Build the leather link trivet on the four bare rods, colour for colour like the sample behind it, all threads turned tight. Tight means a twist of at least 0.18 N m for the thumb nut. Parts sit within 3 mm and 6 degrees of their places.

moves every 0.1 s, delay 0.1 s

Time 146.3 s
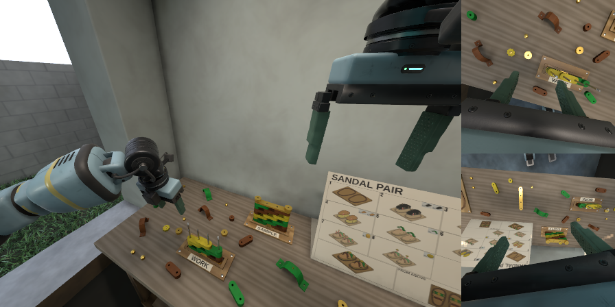C526 R544527296500600499401501514110e602508262 L453592340508597524595500467066e384558288

B503509502
B502505501
hold
hold
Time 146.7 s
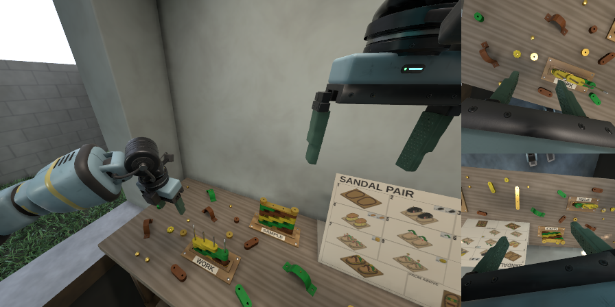C526 R544526296500600499401501514110e602508262 L453592340509597524595500467066e384558288

hold
hold
hold
R505508497499500500460e508500494 L509504504501500500474
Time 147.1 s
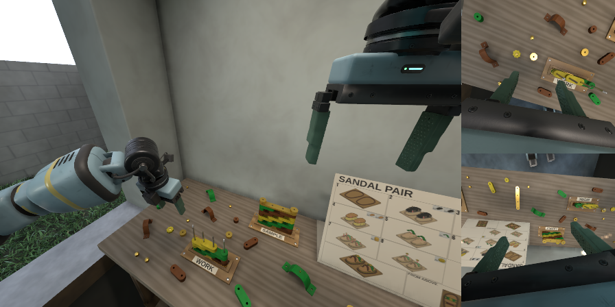C526 R544527296500600500401500514110e602508262 L452592340508597524595500467066e384558288

R512518493498500500460e516502489 L520509508501501500500
R520528490497500501460e524511488 L532514512502502499500
R525537487495500501460e530516484 L541518515503503499500
R529544484493499501466e532518481 L548521518504503498500
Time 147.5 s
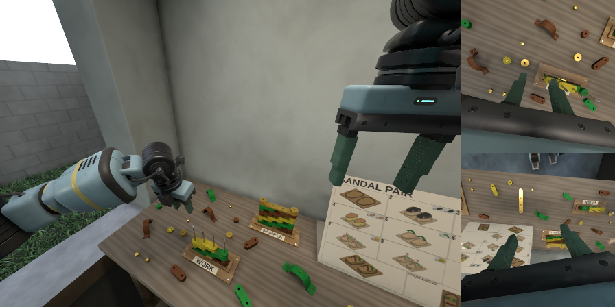C526 R551538292500600495401501514061e612512257 L465597345510596527594500465040e393561294

R531548482492499502500e533525481 L553522520505504498500
R533550481491500502500e531530482 L555524521506504498500
R533551481490500501500e529533482 L554525521505504498500
R533550481490500501500e526533481 L548525519504503498500
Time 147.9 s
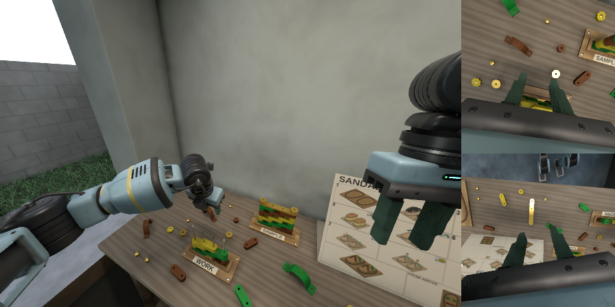C526 R565560284498598482401500514042e626524249 L488608354514594533591500460040e412567302

R533550481490499502500e523532479 L540525517504502498500
R533551481490499502500e522531476 L530527514
R533551481490500501500e518529478 L521525512501501499500
R533550481490500501500e514525478 L512520509
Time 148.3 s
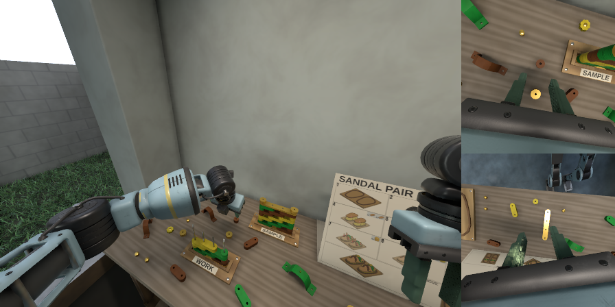C526 R580582276496594467401500513042e635538239 L502618361516592535591500458040e425572304

R532551481490499501500 L505517505
R532550481491499501500 L502509502
R531549481493500501500
R527546482494500500500
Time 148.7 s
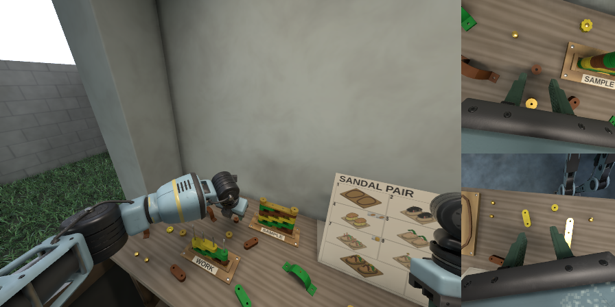C526 R594603268494589454401500513042e640548230 L503623362517592535590500457040e427573303

R521542485495499500500
R515536487
R509530489e502507491
R505523492e501504495
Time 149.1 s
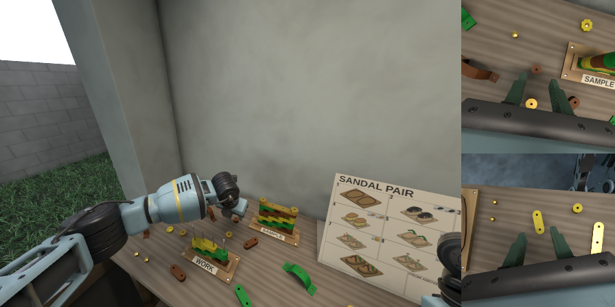C526 R601620262494586450401500512042e641553225 L503623362517592535591500457040e427573303

R502516495e500502499
R500509497
hold
hold
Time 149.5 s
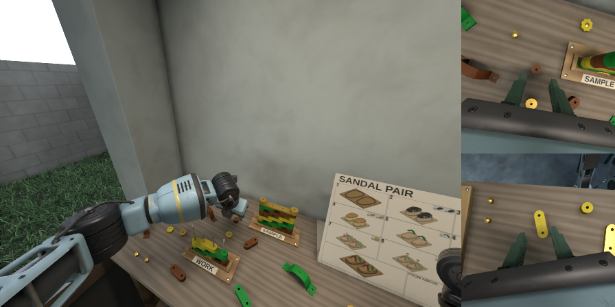C526 R601624261494587450401500512042e642554224 L503623362517592535590500457040e427574303

hold
L500506504
L500511507
L501516508
L502517509
